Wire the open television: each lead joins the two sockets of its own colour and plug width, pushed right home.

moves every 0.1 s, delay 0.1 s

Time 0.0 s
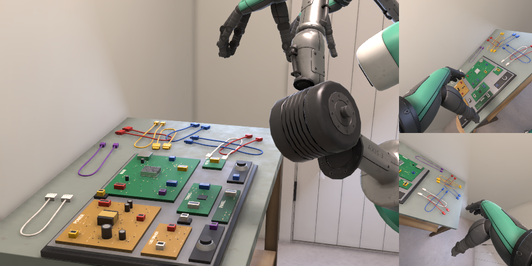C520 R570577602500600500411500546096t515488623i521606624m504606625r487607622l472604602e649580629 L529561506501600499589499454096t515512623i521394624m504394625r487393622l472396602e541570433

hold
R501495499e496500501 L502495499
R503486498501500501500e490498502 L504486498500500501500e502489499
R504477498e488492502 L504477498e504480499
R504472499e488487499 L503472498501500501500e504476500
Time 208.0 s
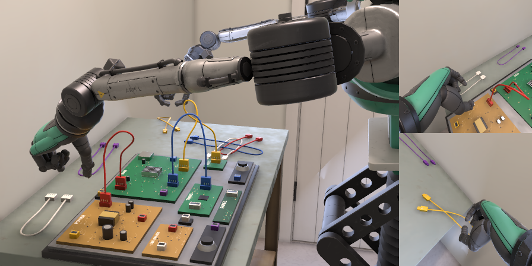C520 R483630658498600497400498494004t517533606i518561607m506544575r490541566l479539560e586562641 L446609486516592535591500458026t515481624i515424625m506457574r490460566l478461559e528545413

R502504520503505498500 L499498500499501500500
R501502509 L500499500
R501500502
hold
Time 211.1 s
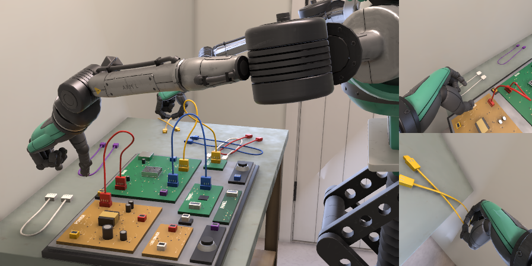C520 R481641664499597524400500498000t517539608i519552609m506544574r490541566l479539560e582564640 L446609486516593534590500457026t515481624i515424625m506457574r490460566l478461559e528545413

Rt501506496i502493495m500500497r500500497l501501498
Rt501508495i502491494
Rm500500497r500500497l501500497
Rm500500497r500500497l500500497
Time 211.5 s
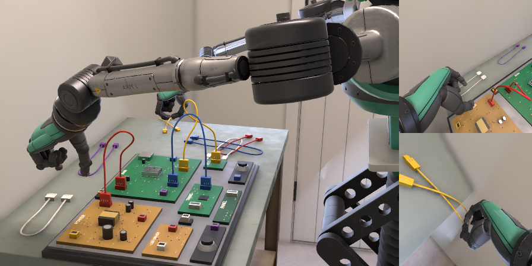C520 R481641664499597524400500498000t518539607i520552608m506544572r490541564l479540558e582564640 L446609486516593534590500457026t515481624i515424625m506457574r490460566l478461559e528545413

R499500500m500500497r500500497
Rm500500497r500500497l500500498
R500500500m500500497r500500497l501501498
Rm500500497l501501498
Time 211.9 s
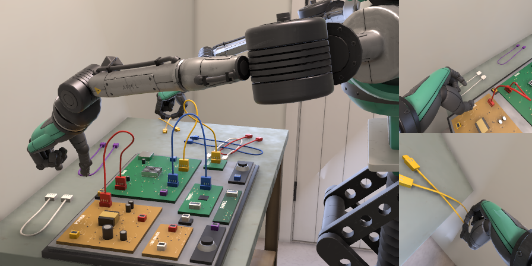C520 R480641664499597524400500498000t517539607i519552608m506544568r490540560l479539555e582564639 L446609486516593534590500457026t515481624i515424625m506457574r490460566l478461559e528545413

R500498500m500500497r500501497l500501498
R500495500m500500497l500500498
R500490499l500501498
R500481496500499500500m500501498r499501499
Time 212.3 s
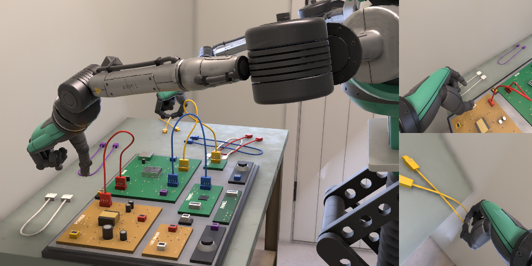C520 R480640664499597524400500498000t517539607i519552608m507544565r490541557l479540552e583563640 L446609486516593534590500457026t515481624i515424625m506457574r490460566l478461559e528545413

R501472493499497501500l500501499
R501464487497493503500r499501499
R502458482496489504500r500501499
R502457475495486505500
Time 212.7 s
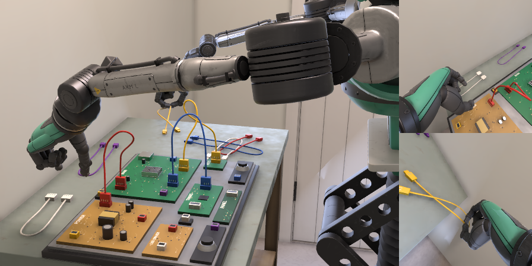C520 R481627660494597522400496491000t517539607i519552608m506545563r490542556l478542551e589559643 L446609486516593534590500457026t515481624i515424625m506457574r490460566l478461559e528545413

R501459470495483506500
R501465464494482507500
R502470460493481507500e511493503
R502474459493480507500
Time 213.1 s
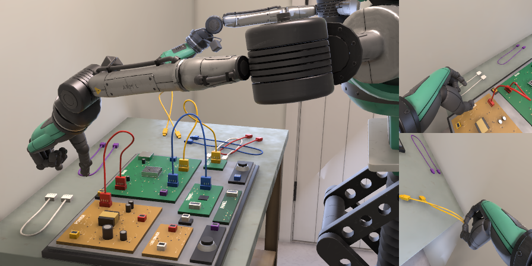C520 R481611646481598511406486468000t517539607i519552608m506545563r490543556l478542551e595556645 L446609486516593534590500457026t515481624i515424625m506457574r490460566l478461559e528545413

R501474462493479507500
R501471470492478507500
R501465480492478508500
R501458490492478508500
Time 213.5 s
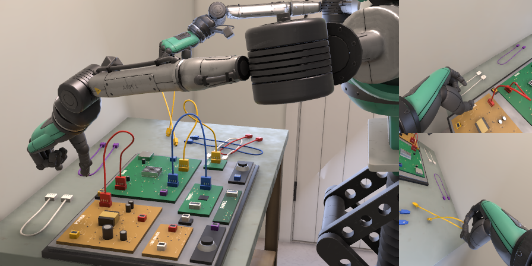C520 R481599631470595494423472443000t517539607i519552608m506545563r490543556l478542551e596556645 L446609486516593534590500457026t515481624i515424625m506457574r490460566l478461559e528545413

R500454496492478508500
R500456500493480507500
R500462501494484506500
R500473501496488504500
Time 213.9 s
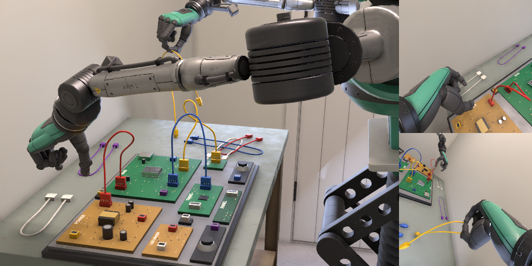C520 R481580628464590475447458426000t517539607i519552608m506545563r490543556l478542551e589556643 L446609486516593534590500457026t515481624i515424625m506457574r490460566l478461559e528545413

R500483501497492502500e487494497
R500492501e495496498
R500497500e498499499
R500500500500500500500
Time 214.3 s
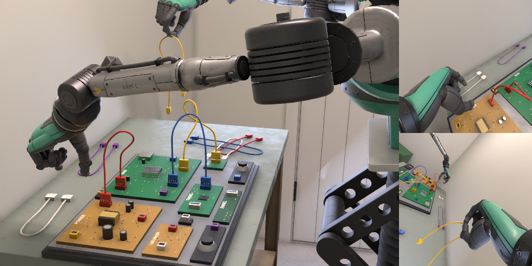C520 R481573628464588468456454423000t517539607i519552608m506545563r490543556l478542551e585554642 L446609486516593534590500457026t515481624i515424625m506457574r490460566l478461559e528544413

hold
hold
hold
hold
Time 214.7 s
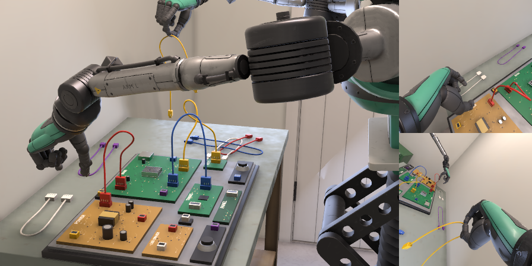C520 R481573628464587468456454423000t517539607i519552608m506545563r490543556l478542551e585555642 L446609486516593534590500457026t515481624i515424625m506457574r490460566l478461559e528544413

hold
hold
hold
hold
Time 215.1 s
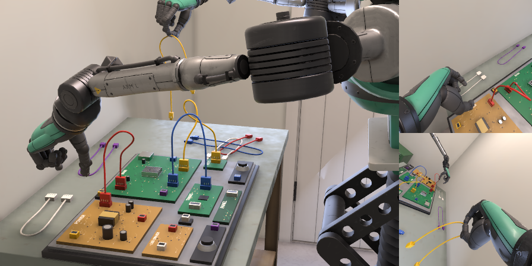C520 R481574628464588468456454423000t517539607i519552608m506545563r490543556l478542551e585554642 L446609486516593534590500457026t515481624i515424625m506457574r490460566l478461559e528544413

hold
hold
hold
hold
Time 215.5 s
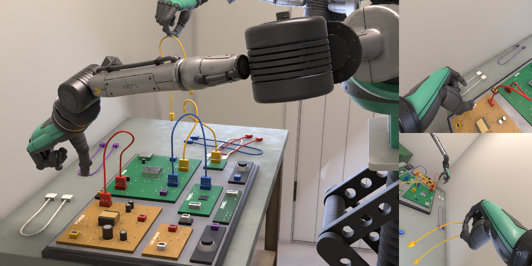C520 R481574628464588468456454423000t517539607i519552608m506545563r490543556l478542551e585554642 L446609486516593534590500457026t515481624i515424625m506457574r490460566l478461559e528544413

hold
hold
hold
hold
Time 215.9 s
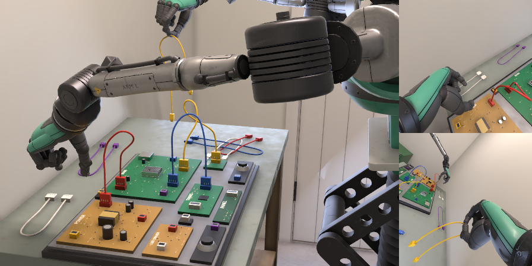C520 R481574628464588468456454423000t517539607i519552608m506545563r490543556l478542551e585554642 L446609486516593534590500457026t515481624i515424625m506457574r490460566l478461559e528544413

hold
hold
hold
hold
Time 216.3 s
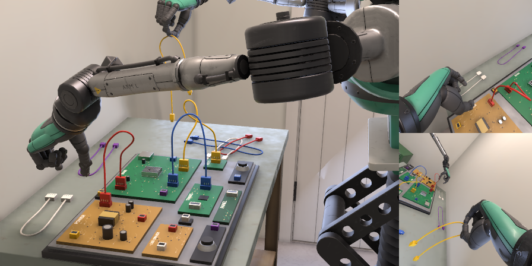C520 R481574628464588468456454423000t517539607i519552608m506545563r490543556l478542551e585554642 L446609486516593534590500457026t515481624i515424625m506457574r490460566l478461559e528544413

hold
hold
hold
R499497496 L500499500
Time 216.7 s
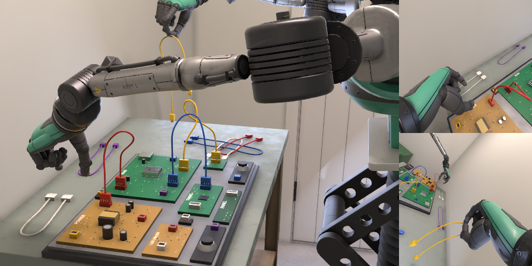C520 R481574628464588468456454423000t517539607i519552608m506545563r490543556l478542551e585554642 L446609486516593534590500457026t515481624i515424625m506457574r490460566l478461559e528544413

R498494492 L500498500
R497490486 L500497499
R495486480 L501497499500499501500
R493482473 L501496499
